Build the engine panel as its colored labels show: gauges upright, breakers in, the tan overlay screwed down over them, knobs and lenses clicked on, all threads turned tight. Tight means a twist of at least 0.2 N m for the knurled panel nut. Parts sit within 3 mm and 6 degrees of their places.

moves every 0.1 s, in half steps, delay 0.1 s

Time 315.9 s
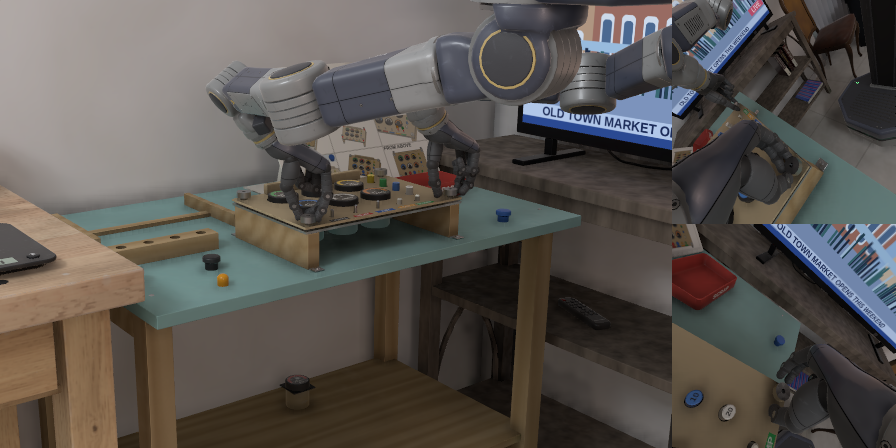C516 R552602671500600500584500554036t515522624i524572626m507573625r490540566l478539559e606550642 L489601625501600501403501477006t511465623i521438626m506450621r490460559l479460553e489544551

Lt503491498i500507498m500500499r499500500l501500500
Lt500501500i501500500m501497501r500501502l500501501
Lt500502500i500498500m501496501
Lt500503499i500497499m501495501r500500501
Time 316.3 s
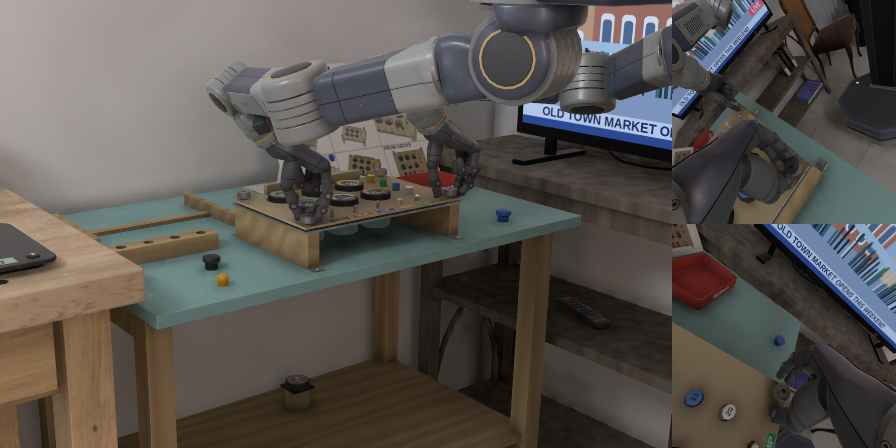C516 R552602671500600500584500554036t515522624i524572626m507573625r490540566l478539559e606550642 L489601625501600501403501477009t511467623i522437626m506450621r490460559l479460553e489544551

Lt500503499i499496499m501494501
Lt502511501i500490500m500483503r500500502l501500502
Lt503510501i501493500m501479503l501500504
Lt503507502i502496500m500481503r500500502
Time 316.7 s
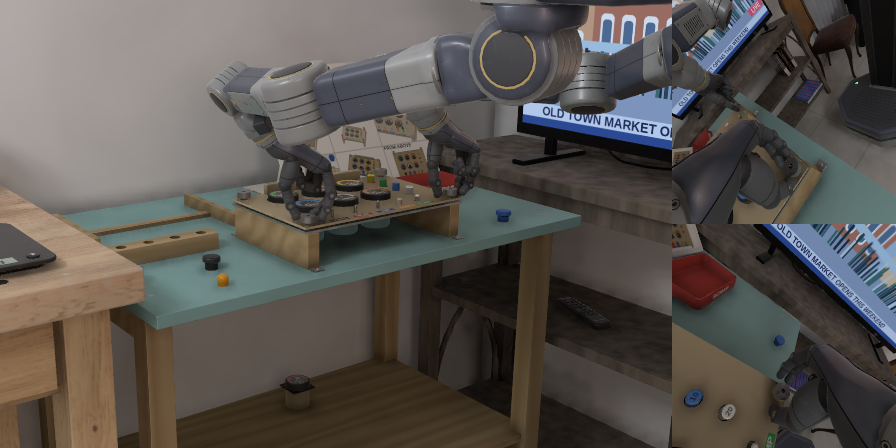C516 R552602671500600500584500554036t515522624i524572626m507573625r490540566l478539559e606550642 L489601624501600501403501477026t512475623i522429626m507439623r490460561l479461555e489545551

Lt502502501m500492502r500500502l500500503
Li501500500m499500501r500500502
Lt501500500r500500502l500500502
Lt501500500r500500502
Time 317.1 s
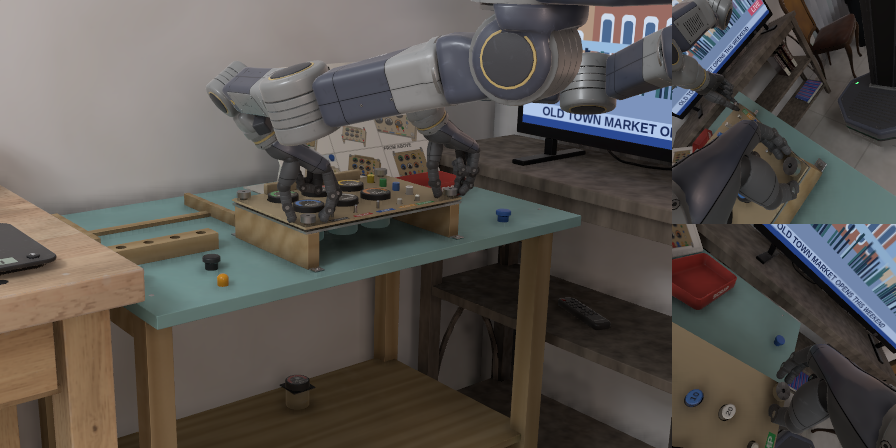C516 R552602671500600500584500554036t515522624i524572626m507573625r490540566l478539559e605550642 L489601624501600501403501476037t514479624i523427626m506427625r490460564l479461558e489545551

hold
Lr500499502
Lt500501500i500499500m500499500
L502498493
L503496489499498502500
L504498491499480502500
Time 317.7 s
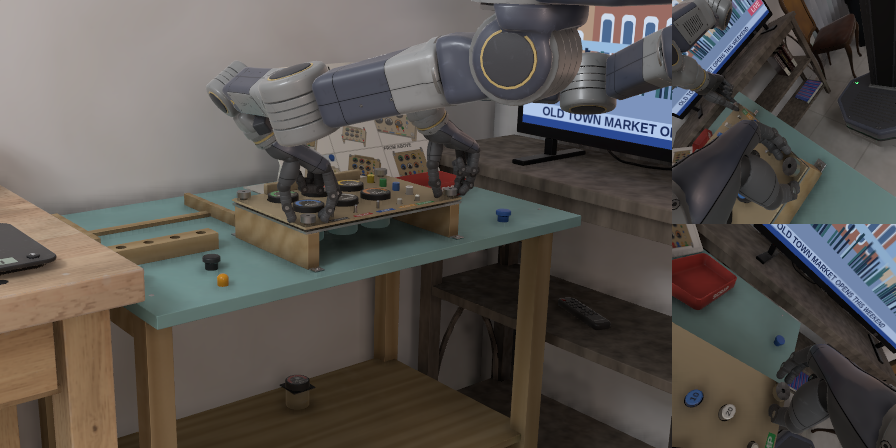C516 R552602671500600500584500554036t515522624i524572626m507573625r490540566l478539559e605550642 L489601624501600501403501476037t515479624i524427626m506427625r490460566l479461559e489545550

L503498495500458500500
L501498498500438500500
L501498498500426500500e481520422
L503500497502420499500
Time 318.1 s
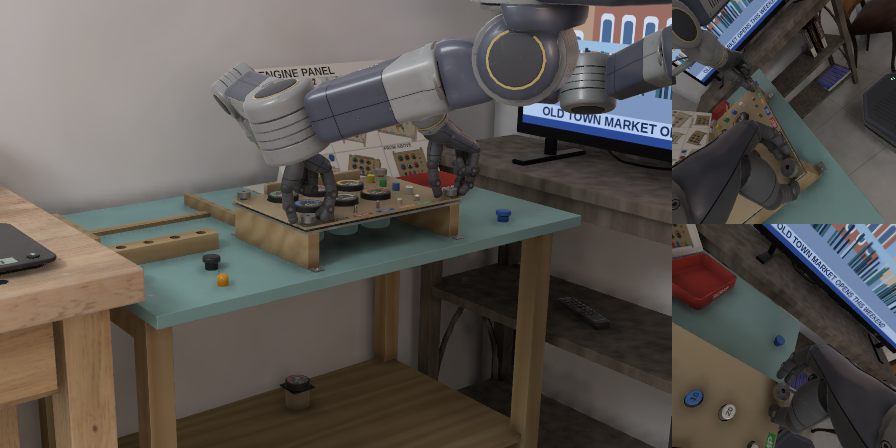C516 R552602671500600500584500554036t515522624i524572626m507573625r490540566l478539559e606550642 L489601623499600500418499443038t515480624i524426626m506427625r490460566l479461559e486549539

L504498499502420499500
L504498499501430498500e493502450
L504498499501444498500t500496500i500504500m500503500
L500498500500468500500t500495500i500506500m500505500
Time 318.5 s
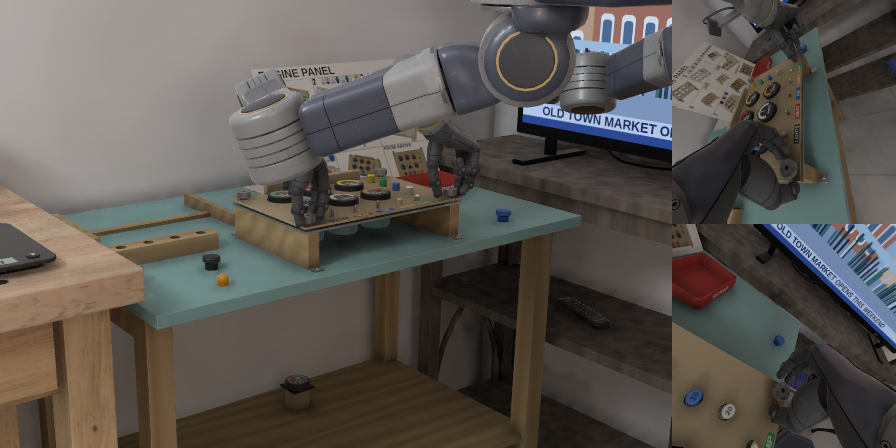C516 R552602671500600500584500554036t515522624i524572626m507573625r490540566l478539559e605550642 L489601623500600501456501410038t515480624i524426626m506427625r490460566l479461559e483551523

L499498502t500495500i500506500m500505500
L498498501500498500500t500495500i500506500m500505500
L502498499t500496500i500506500m500505500
Lt500496500i500506500m500505500
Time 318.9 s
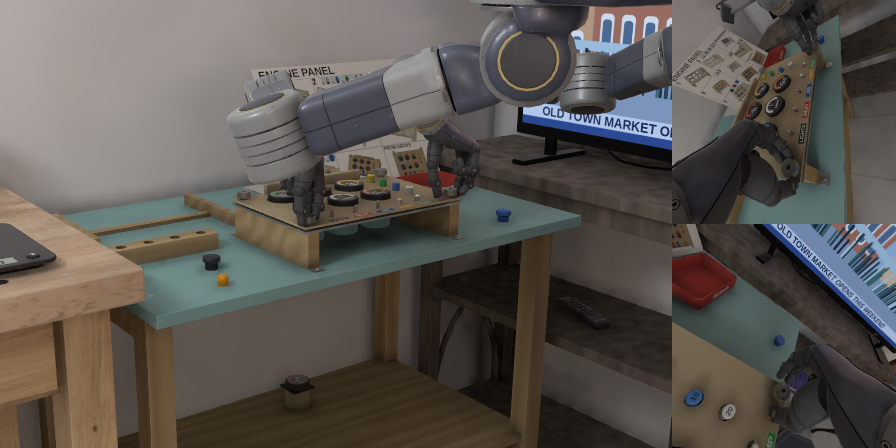C516 R552602671500600500584500554036t515522624i524572626m507573625r490540566l478539559e605550642 L488601623500600501470501405025t515473624i524434626m506433625r490460566l479461559e482550521

L504498499500504500500t501500500i500506500m500505500
L502498499498534501500t500501500i500501500m500505500
L502500499498568501500m500505500
L504500499500588500500t500498500i500504499m500503500e511492576
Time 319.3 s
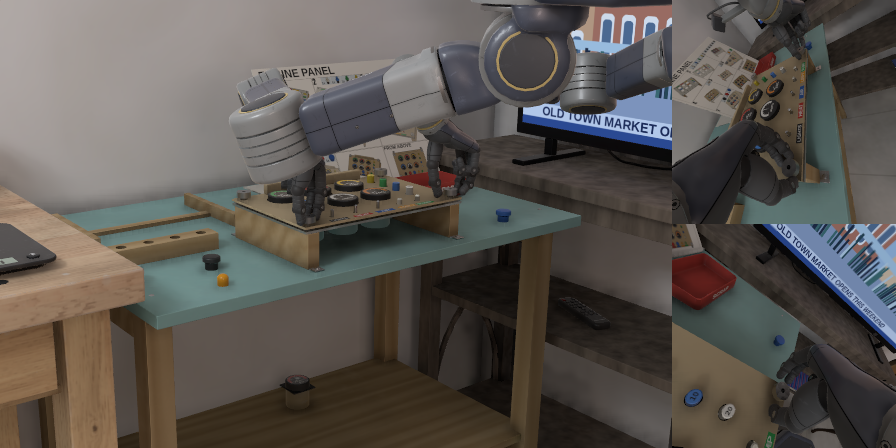C516 R552602671500600500584500554036t515522624i524572626m507573625r490540566l478539559e605550642 L488601623500600500453500412021t515474625i524436626m506439625r490460566l479461559e483551523

L504500499501600502500t501486496i499511497m500504497r500500499l500500499
L506498498500586500500t502475492i498516495m500509495r500500497l500500497
L505496496500544500500t504466485i496521492m499514492l501500497
Lt502470488i496519493m499511495r500500497
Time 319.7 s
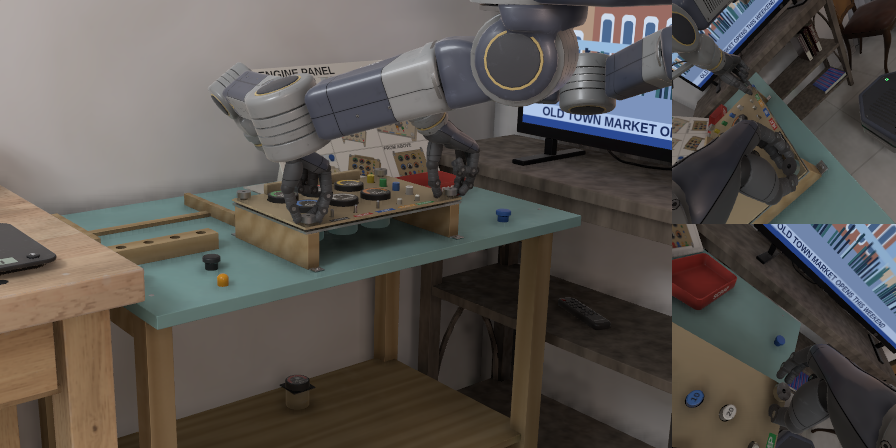C516 R552602671500600500584500554036t515522624i524572626m507573625r490540566l478539559e605550642 L488601624500600500412500453015t516471624i524438626m506443624r490460565l479461558e486548541

Lt502467486i496521492m500510495r500500497l501499498
L505496496500500500500t501467486r500500497l500500498
Li498522491r500500497l500500498
L503498497r500500497l500500498
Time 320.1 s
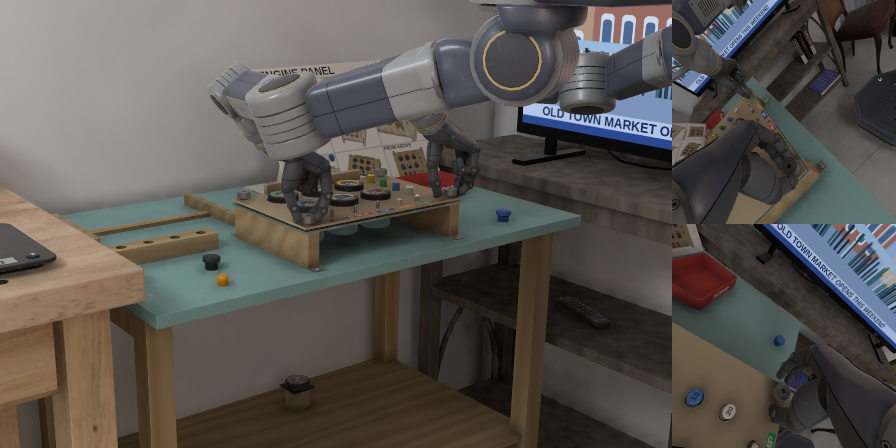C516 R552602671500600500584500554036t515522624i524572626m507573625r490540566l478539559e606550642 L488601624500600501409501458014t517470624i523438626m506444624r490460561l479460555e487547543

hold
Li496520492r500499497l500499498
hold
Lt500477492i497514495m499506497r500500499
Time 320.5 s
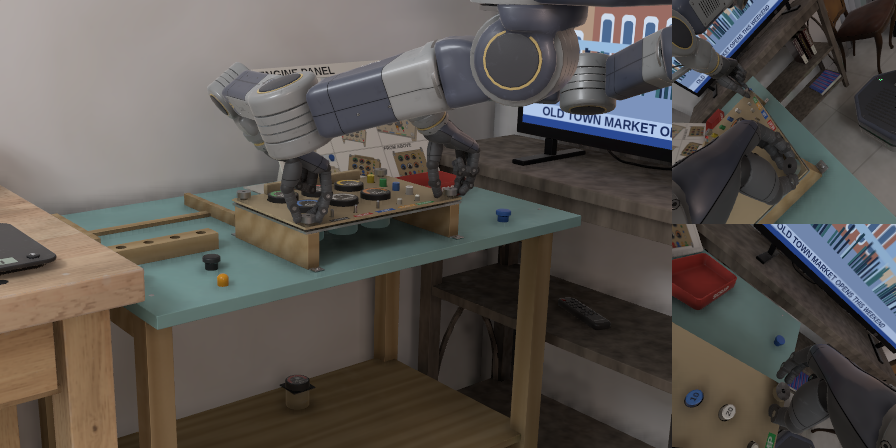C516 R552602671500600500584500554036t515522624i524572626m507573625r490540566l478539559e606550642 L488601624500600501409501458014t517470624i526438626m507444624r490459558l479460553e487547543

Lt500495499i499503499m500502499r500501501l500501501
Lt500501500i500499500m500499500
Lt500502500i500498500m500498500r500500501
Lt500503500i500497500m500496500
Lt500504500i500494500m500493500r500500501l500500501
Lt499509499i499491499m500486500r500500502l500500503
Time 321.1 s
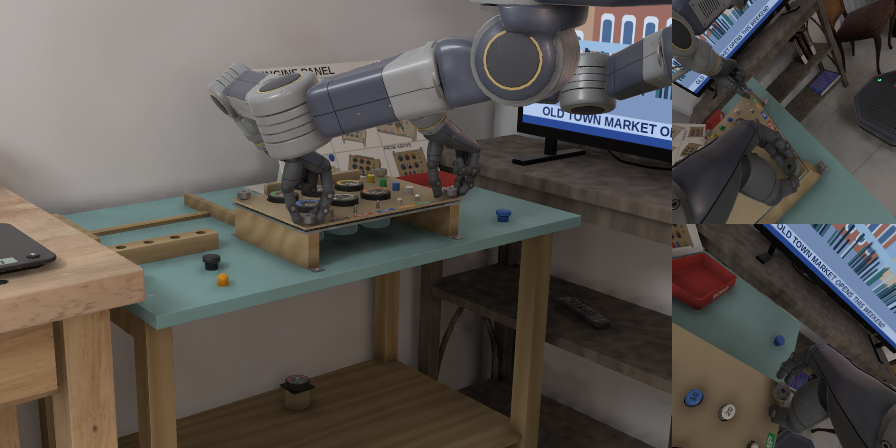C516 R552602671500600500584500554036t515522624i524572626m507573625r490540566l478539559e606550642 L489601624500600501409501458020t517474625i526435626m507441624r491460559l478460553e487547543

Lt498505500i499493499m500488501
Li499497499m500493501r499499504l500500503
Lt499499500l500500503
Lr500500504
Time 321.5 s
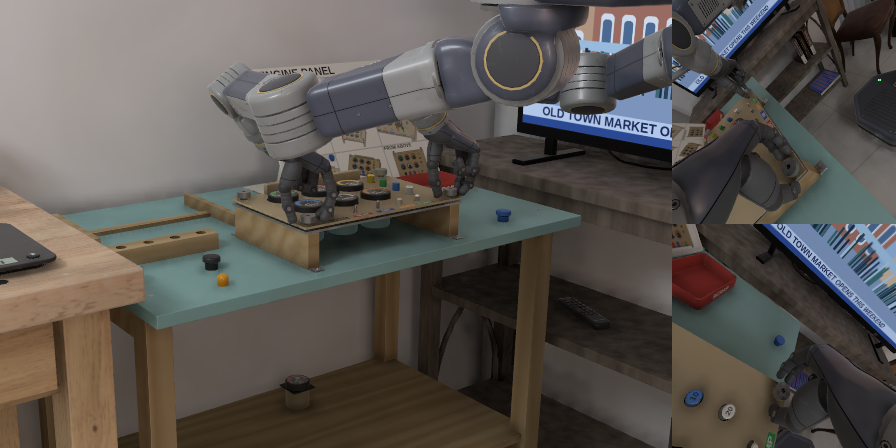C516 R552602671500600500584500554036t515522624i524572626m507573625r490540566l478539559e605550642 L489601623500600500409500458037t516480624i525427625m507428625r490460561l478460556e487547543

Li499500500r500501503
Lr500500502l501500501
Lr500500501
Ll501500501
hold
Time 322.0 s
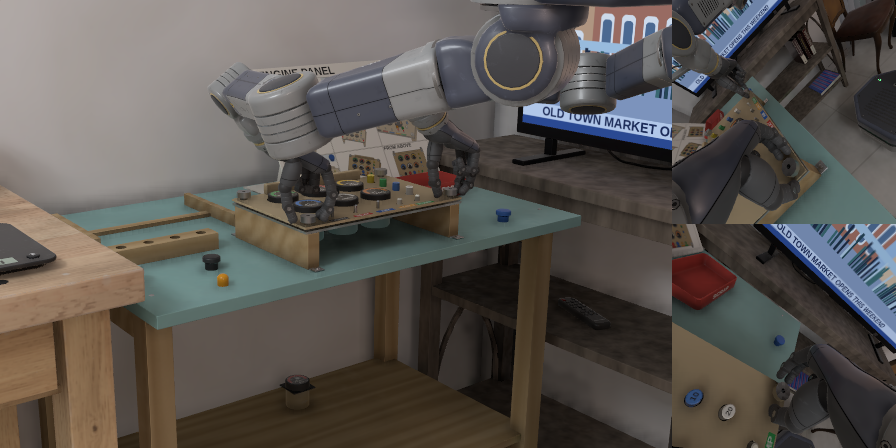C516 R552602671500600500584500554036t515522624i524572626m507573625r490540566l478539559e605550642 L489601624500600500409500458036t515479624i523427625m507428625r490460566l479461559e487547543

L503498495
L504498493500492500500
L505498495500468500500
L503498497500454500500t500496500i500504500m500505500
L500498500500470500500
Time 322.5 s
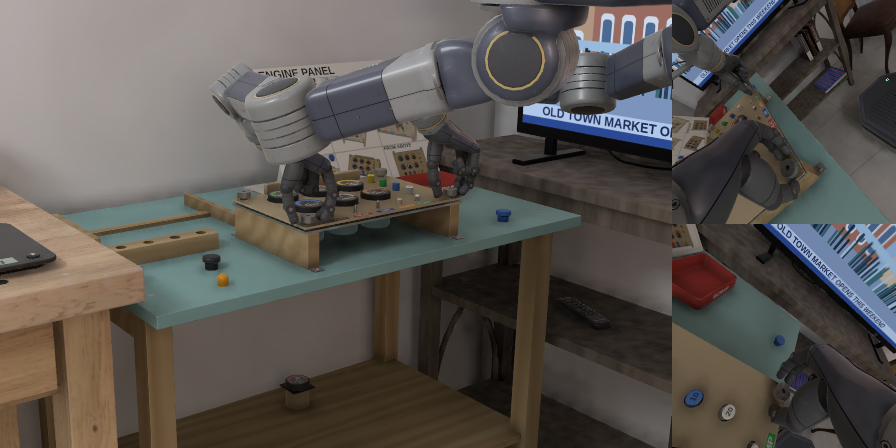C516 R552602671500600500584500554036t515522624i524572626m507573625r490540566l478539559e605550642 L489601623500600500414500448036t515479624i523427625m507428625r490460566l479461559e485549539

Lt500496500i500504500m500505500
Lt499497500i500504500m500505500
Lt499497500i500504500m500505500
Lt500497500i500504500m500505500
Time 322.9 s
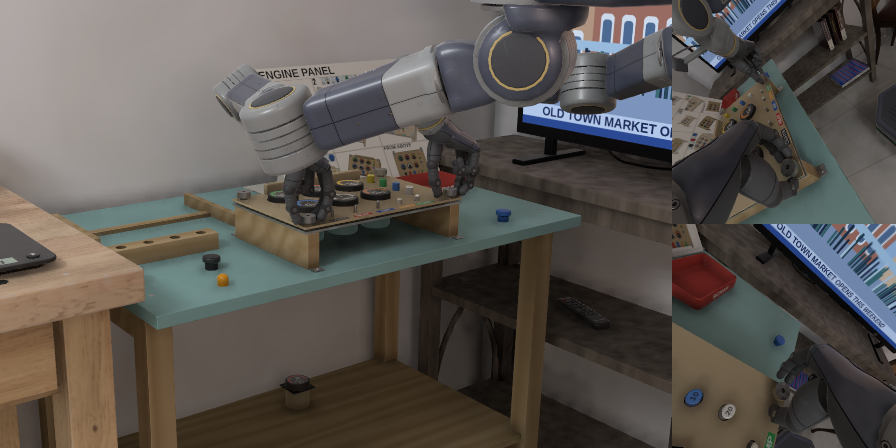C516 R552602671500600500584500554036t515522624i524572626m507573625r490540566l478539559e605550642 L489601623500600500422500437026t515474624i523432625m507434625r490460566l479461559e485550535

L501498498501508502500t500496500i500504500m500505500
L502498499501530502500t500501500i500504500m500505500
L504498499500550500500t500499500i500501500m500501500e513476561
L504498499500558500500t501488497i499505498m499505497r500500499l500500499
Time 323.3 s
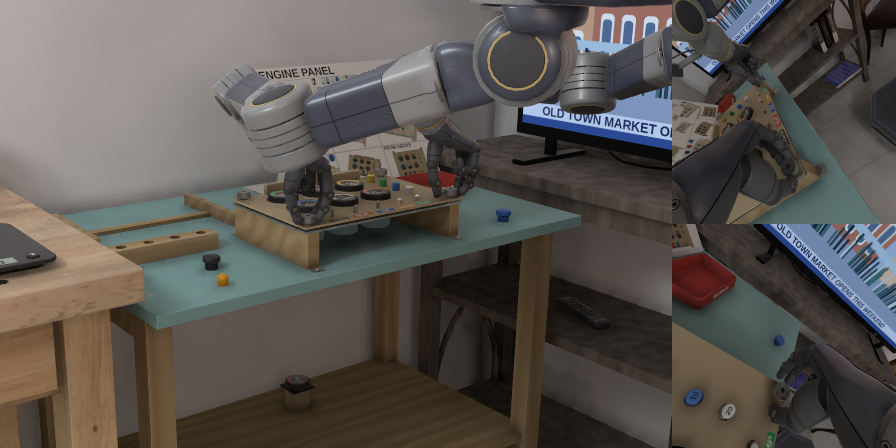C516 R552602671500600500584500554036t515522624i524572626m507573625r490540566l478539559e605550642 L489601623500600501416500446020t515472624i524436625m507439626r490460566l479461559e486550538

L501498498500552500500t502476492i498510496m499509495r500500497l500500497
L503496497500528500500t503469488i498515494m499513493
Lt502468487i498518494m499513494r500500497
Lr500500497l501499498
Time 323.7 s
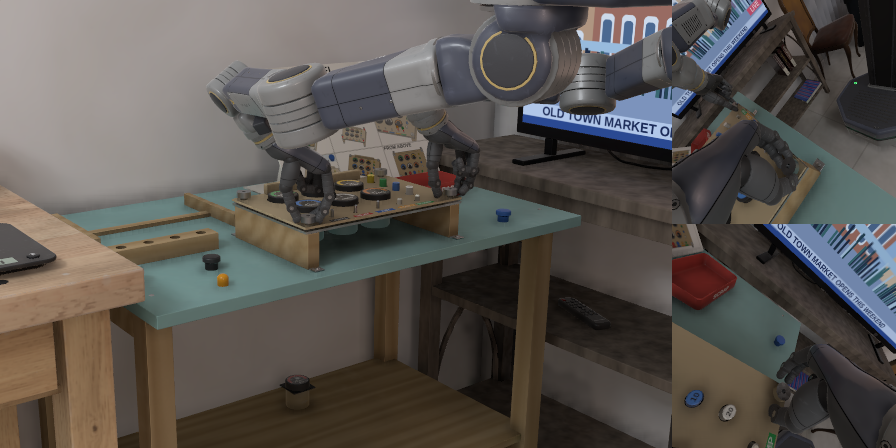C516 R552602671500600500584500554036t515522624i524572626m507573625r490540566l478539559e605550642 L489601623500600501403500477017t517470624i523436625m506442624r490460564l479460557e489545550

Ll501499498
Lt501469486r500500497l501499498
Lt501469486i497517493r500500497l500500498
hold
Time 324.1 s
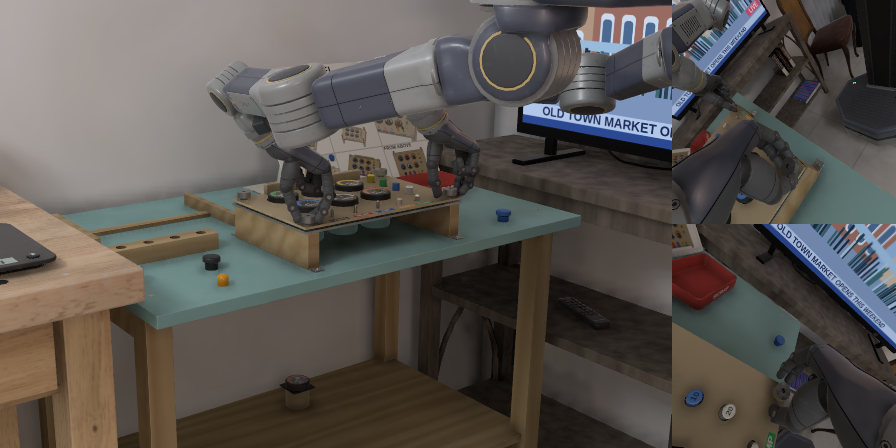C516 R552602671500600500584500554036t515522624i524572626m507573625r490540566l478539559e606550642 L489601623500600501403500478015t517469624i524437625m505442624r490460560l479460555e489545550

Lt500469487r500499497l500500498
hold
hold
Lr499499499l500499499
hold
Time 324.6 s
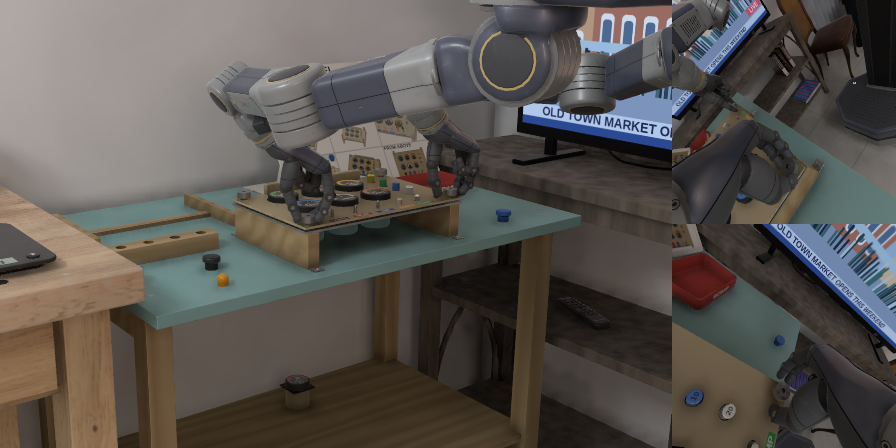C516 R552602671500600500584500554036t515522624i524572626m507573625r490540566l478539559e606550642 L489601623500600500403500477015t516469624i523437625m504442624r490458556l478459551e489545550

hold
Lt499479492i499512496m501508496
Lt500495499i500503499m500502499
Lt500501500i500499500m500499500
Lt500502500i499497500m499498500
Lt500502499i499496500m500496500
Lt500504499i500495500m500492500r500501501l500501501
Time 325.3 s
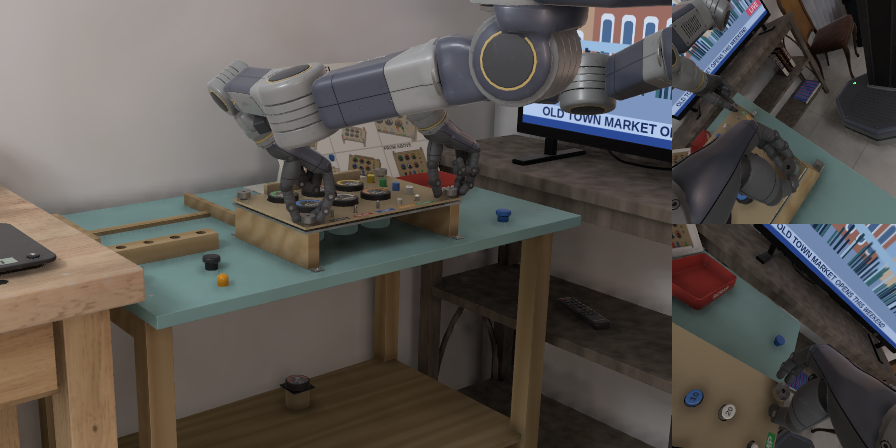C516 R552602671500600500584500554036t515522624i524572626m507573625r490540566l478539559e606550642 L489601623500600501403500477021t516473624i523434625m504440624r490458556l478458551e489545550

Lt499507500i500493500m501489501r500500503
Li500496500r500501504l501502505
Lt499503500i500498500m501494500r500501507l501501504
Lt499500500
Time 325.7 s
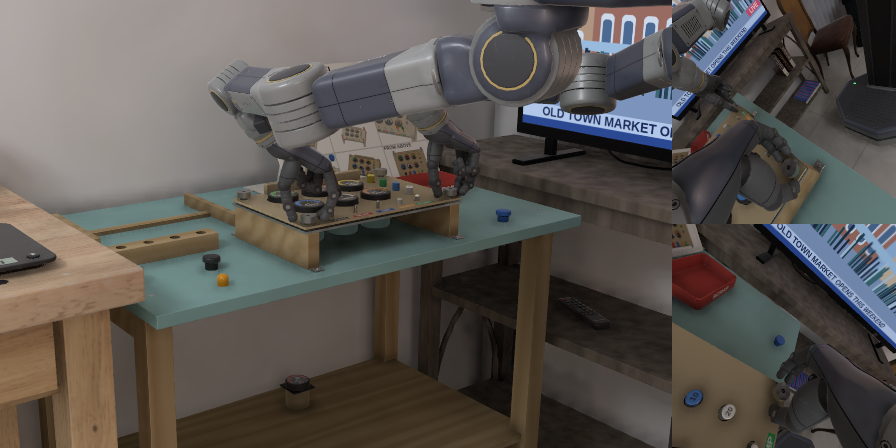C516 R552602671500600500584500554036t515522624i524572626m507573625r490540566l478539559e606550642 L489601623500600501403500477036t516479624i523428625m505430625r490459560l478460554e489545550

Lm501499500r500500504l500500502
Lr500500502
Lr500500502l500500502
hold
Ll500500502
R503494497 L501494498
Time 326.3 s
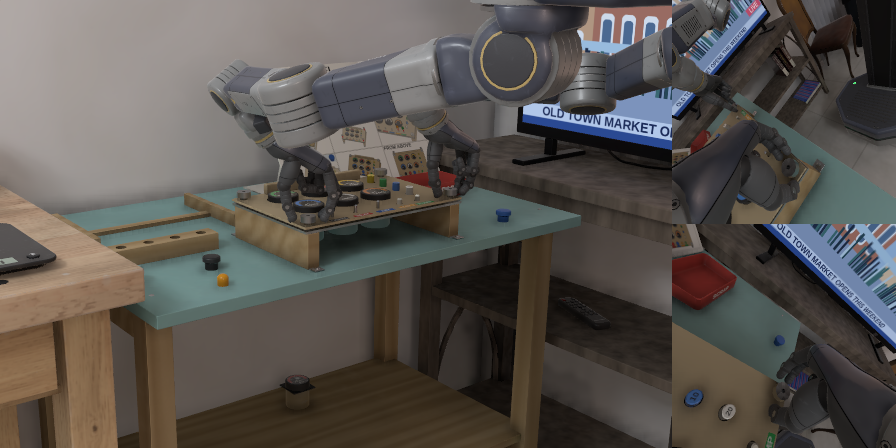C516 R552602671500600500584500554036t515522624i524572626m507573625r490540566l478539559e605550642 L489601623500600501403500477036t515479624i523428625m506428625r490460566l478460558e489545550

R505478496e502478508 L501480498l501500501
R503464495500496500500e502460514 L499468498500498500500t500503500i500497500m500497500
R493458489500486500500e497460511 L489466497500490500500
R480462481500478500500e489464505 L474472495500482500500
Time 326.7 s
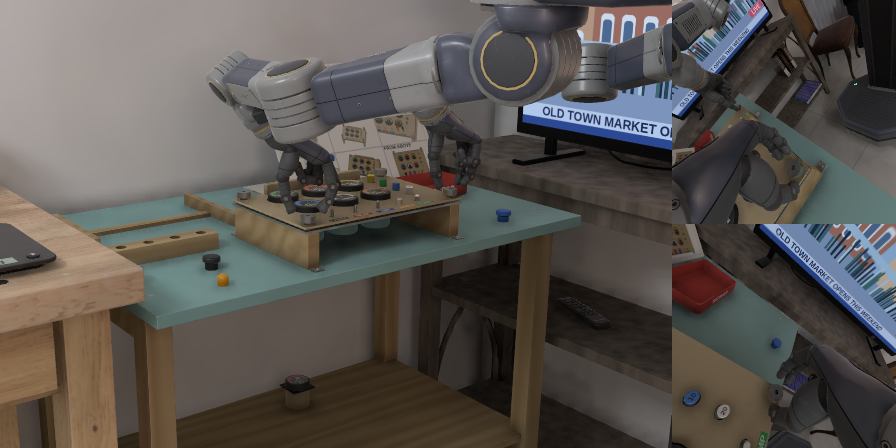C516 R552598670500600500584500555036t515522624i524572626m507573625r490540566l478539559e606546644 L488597623500600501403500477037t515479624i523427625m506427625r490460566l479460559e488544549

R467472472500470500500e486462502 L459484493500472500500
R459482466500464500500e481470497 L450492493500466500500
R460488467500464500500e484484494 L451496495500464500500
R462494469500464500500e486490494 L453498496500464500500
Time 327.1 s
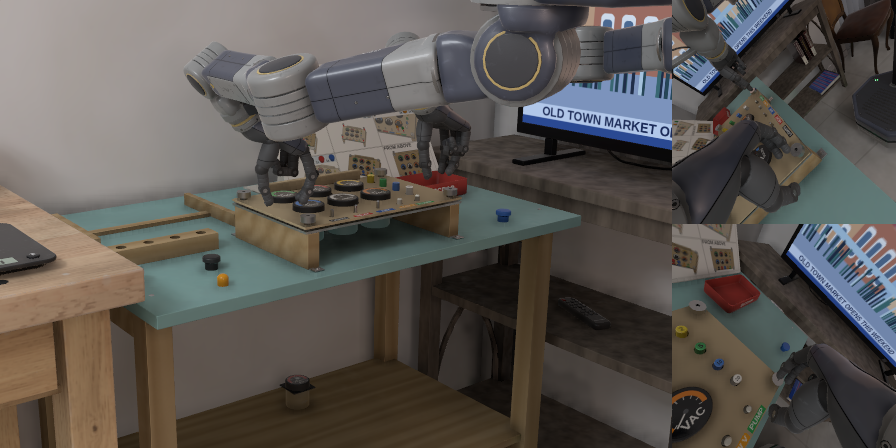C516 R544591664500600500567500574036t515522624i524572626m507573625r490540566l478539559e604538645 L478593622500600500411500455042t515482624i523425625m506425625r490460566l479460559e486542545

R465498470500464500500 L457500495501464502500
R465496472501464502500 L461502494501464502500
R468496474501464502500 L461502494500464500500
R470498473500464500500 L461504494500464500500
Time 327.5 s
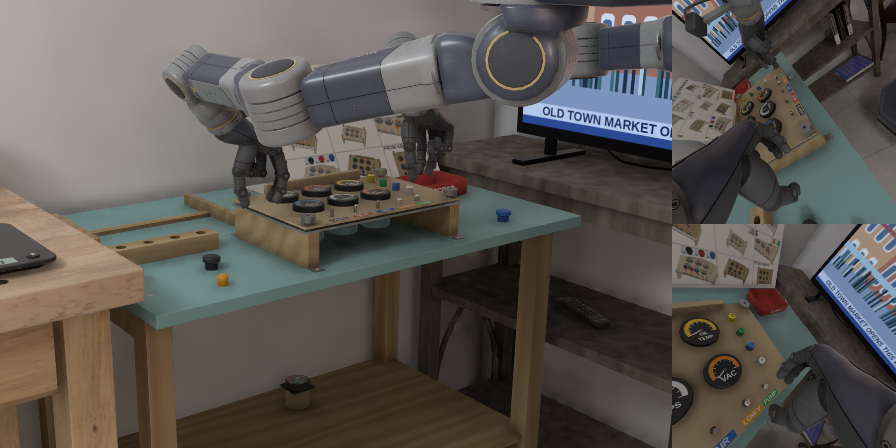C516 R536591658500600500544500590036t515522624i524572626m507573625r490540566l478539559e601536644 L468594621500600500427500432042t515482624i523425625m506425625r490460566l479460559e484543540

R470500475500464500500 L462506496500464500500
R470500475500464500500 L464510496501464502500e496504478
R470498475500464500500 L465514495501464502500e495504481
R471498477501464502500e498490499 L465518495502464499500e497508482
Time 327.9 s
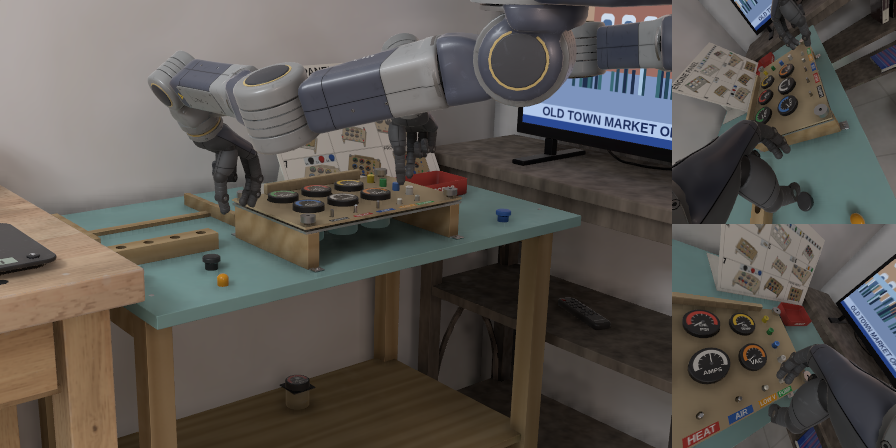C516 R529591653501600500521499598036t515522624i524572626m507573625r490540566l478539559e600536643 L460596621500600500446500416042t515482624i523425625m506425625r490460566l479460559e483544535

R473500476499464502500 L468524496502464499500
R473500476498464501500 L470532496501464502500
R473498476500464500500 L477542498501464502500
R473498476500464500500 L483544498500466500500
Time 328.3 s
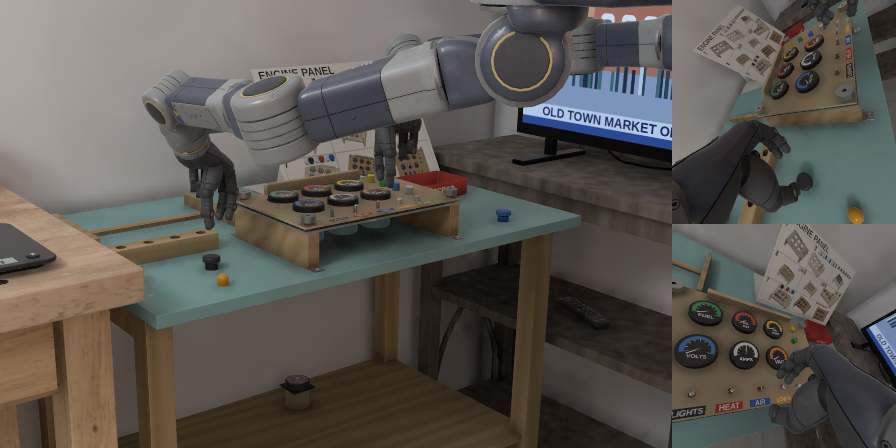C516 R521591647500600500489500599036t515522624i524572626m507573625r490540566l478539559e600534643 L451603620500600501475501403042t515482624i523425625m506425625r490460566l479460559e482547530

R471498477501464502500 L493542498500472500500
R471498477501464502500 L499532498501482502500
R473500476500464500500 L502516499501492502500
R472500474498464501500
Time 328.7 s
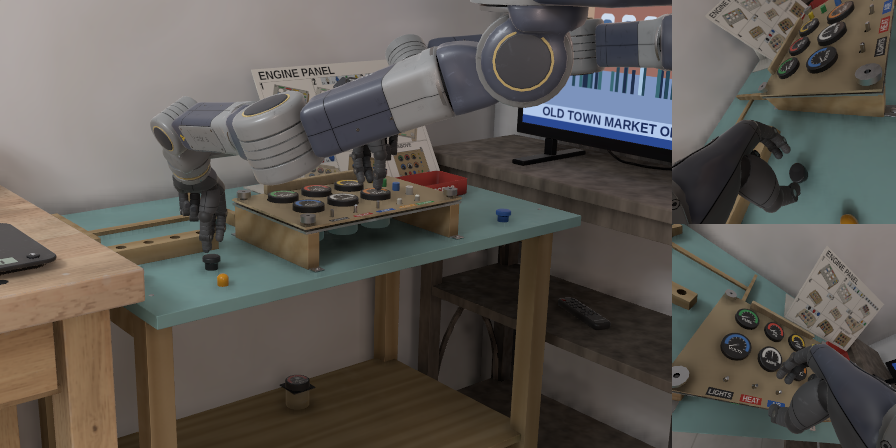C516 R514591642500600501462499592036t515522624i524572626m507573625r490540566l478539559e599535643 L449611620500600501493501400042t515482624i523425625m506425625r490460566l479460559e484552528

R470498475498466501500 L504498499
R470498475501466502500
R470500473501464502500
R470500473500464500500
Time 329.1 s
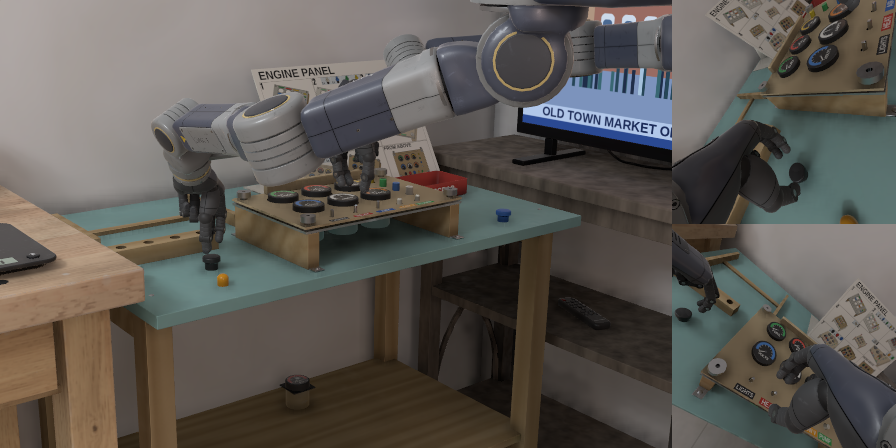C516 R508591637500600500441500581036t515522624i524572626m507573625r490540566l478539559e599535642 L449612620500600501493501400042t515482624i523425625m506425625r490460566l479460559e484552527

R468500474500464500500e492500494
R466500474499464502500e488498493
R465502472501464502500
R464506468500464500500
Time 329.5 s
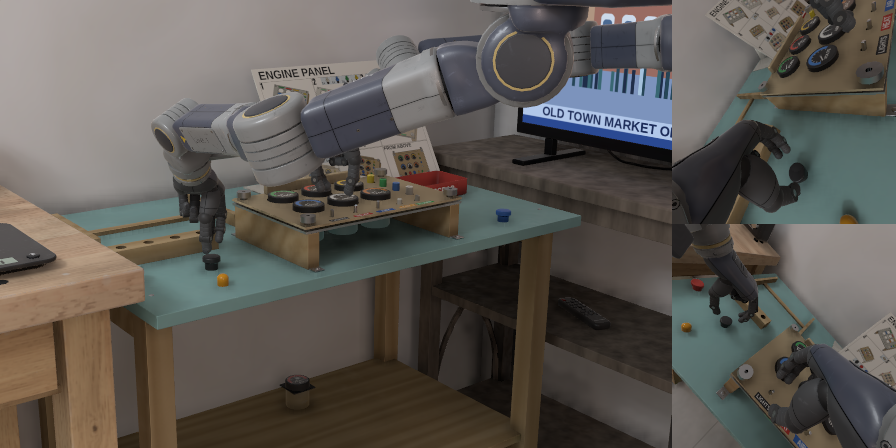C516 R499591630500600500419500558036t515522624i524572626m507573625r490540566l478539559e596535641 L449612620500600501493501400042t515482624i523425625m506425625r490460566l479460559e484552527

R462510467500464500500
R462516469501466502500
R473526476499472502500
R486534487498480501500
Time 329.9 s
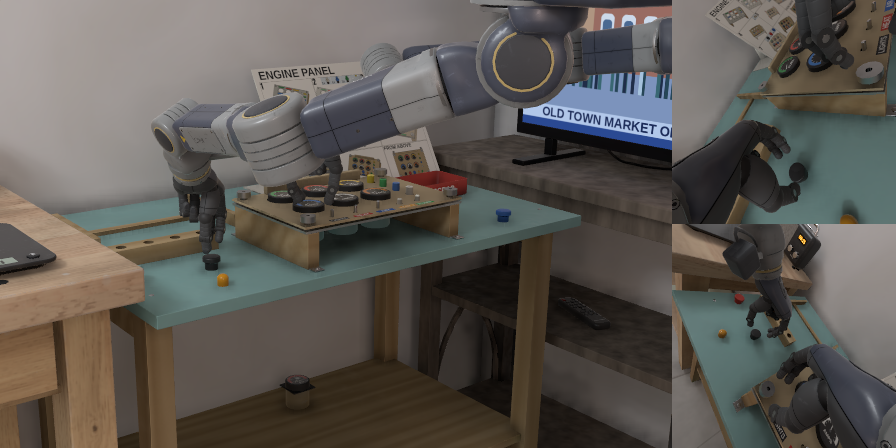C516 R490594623500600501406500535036t515522624i524572626m507573625r490540566l478539559e592538637 L449612620500600501493501400042t515482624i523425625m506425625r490460566l479460559e484552527

R496534495e491514490
R501528498
R502514499501500502500
R504502499
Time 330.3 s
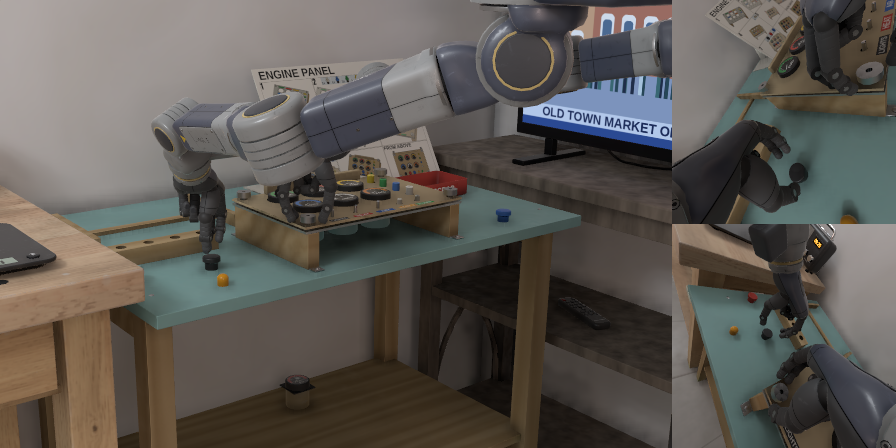C516 R489602622500600500404500529036t515522624i524572626m507573625r490540566l478539559e590541635 L449612620500600501493501400042t515482624i523425625m506425625r490460566l479460559e484552527

hold
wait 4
R502498499t500502500i500497500m500498500
Rt500505500i500494500m500495500
Ri500493500m500495500
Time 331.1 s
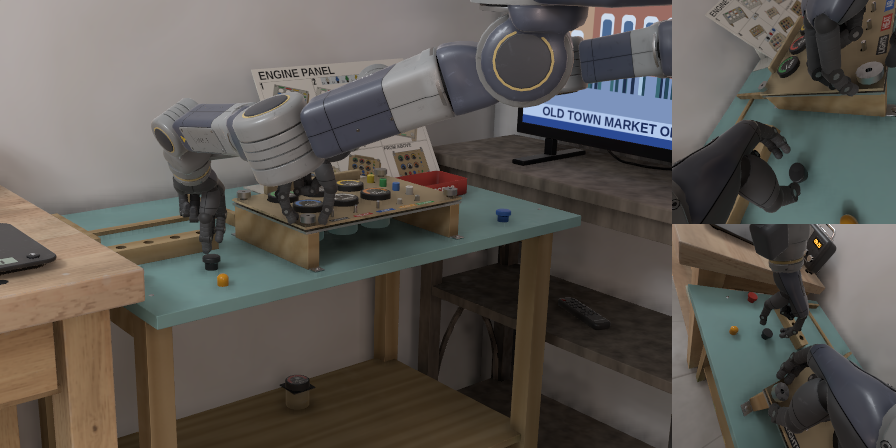C516 R489602622500600500404500529034t515523624i524571626m507572625r490540566l478539559e590542635 L449612620500600501493501400042t515482624i523425625m506425625r490460566l479460559e484552527

Rt500505500i500493500m500495500
Rt500504500i500493500m500495500
Rt500504500i500493500m500495500
Rt500499500i500493500m500494500
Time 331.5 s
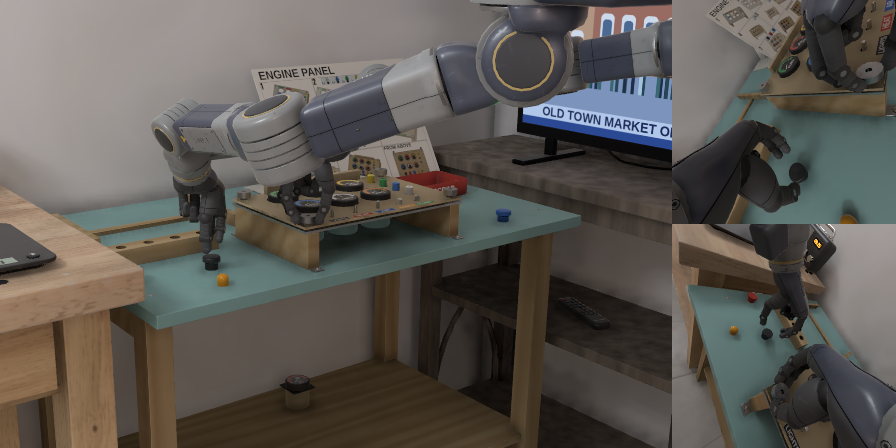C516 R489602622500600500404500529021t515528624i524562626m507565626r490540566l478539559e590542635 L449612620500600501493501400042t515482624i523425625m506425625r490460566l479460559e484552527

R504498501t500502500i500496499m500498500
Rt502516495i498491496m499493496r500500498l501501499
Rt503529489i497486494m499488494r500500497l501501497
Rt504535485i496482492m499484492
Rr500500497l501500497
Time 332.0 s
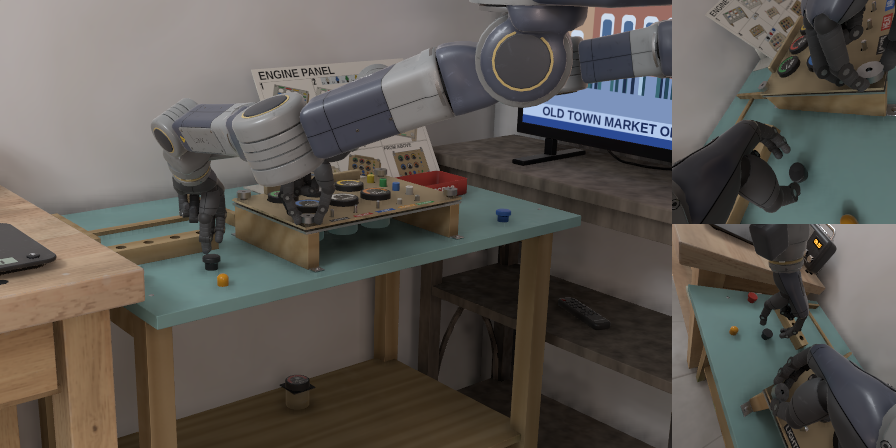C516 R489602622500600500404500529017t515530624i524560626m506563625r490541565l479540558e590542635 L449612620500600501493501400042t515482624i523425625m506425625r490460566l479460559e484552527

Ri496481492m499483492r500500497
Rl500500498
Rr500500497l500500498
R502498501500528500500e488516485
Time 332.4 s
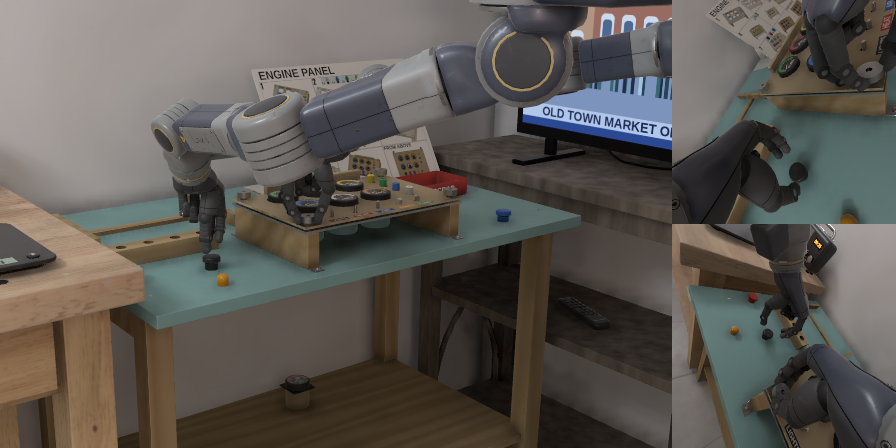C516 R489602622500600500404500528016t515531624i523560626m506563625r490540561l479540555e590542635 L449612620500600501493501400042t515482624i523425625m506425625r490460566l479460559e484552527

R505498503500568500500r500501497l500501498e472534464
R505498503502592499500
R505498503502604499500
R508496506502590499500t513532486r500501498l500501498
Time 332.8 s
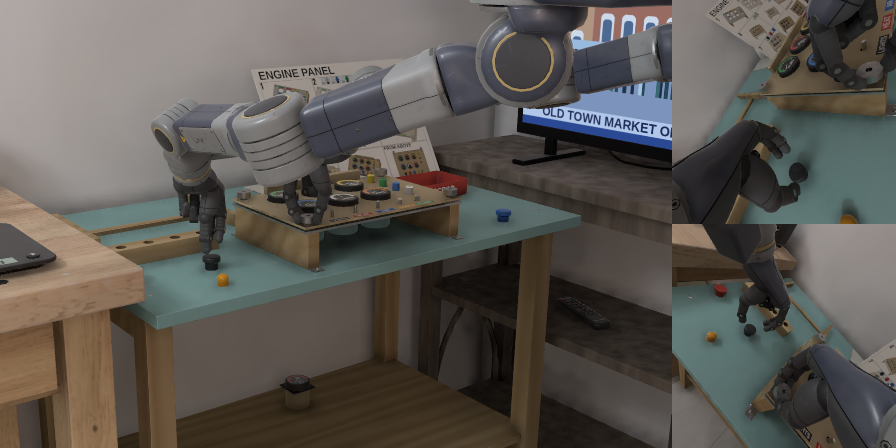C516 R488602622500600500424500565015t508532623i523558625m505564625r490541558l478541553e585546629 L449612620500600501493501400042t515482624i523425625m506425625r490460566l479460559e484552527

R510496506502548499500t518532487i498485494m500480491
Rt522531487i498487495
R514496506499504498500t523532487m498479490r500501499
R512496505t523531487
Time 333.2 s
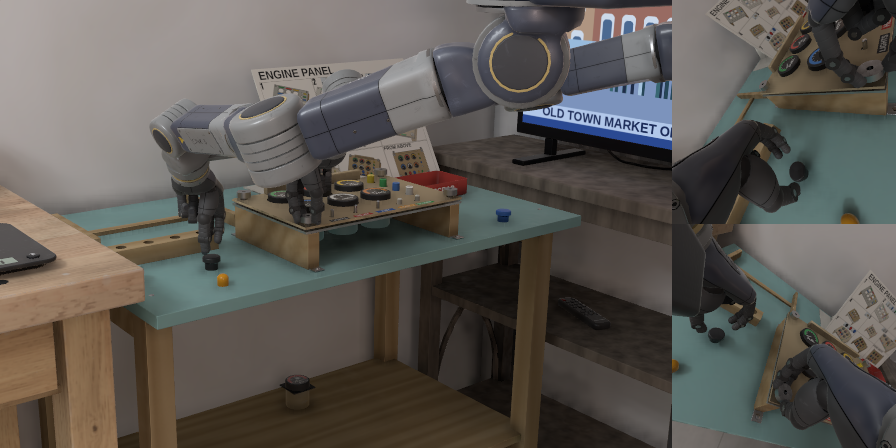C516 R488602622499600500455499590011t503533622i525555624m508565626r490542556l478541551e577545620 L449612620500600501493501400042t515482624i523425625m506425625r490460566l479460559e484552527

R504498499500500500500t523529487
hold
Rt524530486i495486493m503481490
hold
